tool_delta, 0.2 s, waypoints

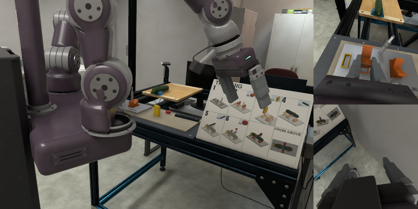R 227 151 538, 47 88 2, 38 -18 -91, 94. L -229 391 1408, 43 64 64, 83 0 -56, 27. Base. Camera 477, 1 31 95, 100 -4 0

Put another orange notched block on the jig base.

R500500500500500500500 L500500500500500500473 B500500500
